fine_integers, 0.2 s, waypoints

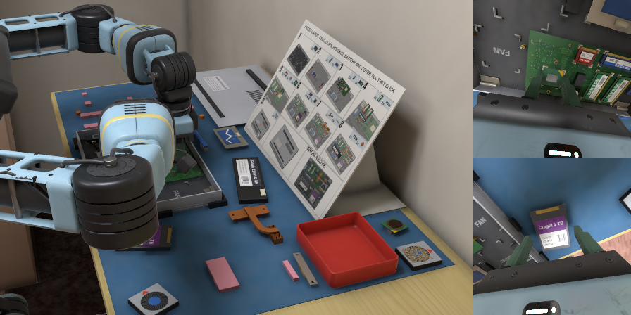R 398 -188 41, 0 0 -100, -30 -95 0, 82. L 514 22 30, -1 -1 -100, 0 100 -1, 36. Base. Camera 229 -1154 734, 29 82 -50, 94 -33 1
39810,-18783,4121,31057,-4726,19,8229,51400,2175,2954,59,-31333,129,3600,0,0,0

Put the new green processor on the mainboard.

39602,-18718,2565,31117,-4852,32,8229,51404,2170,2954,101,-31323,129,2631,-1,3,0
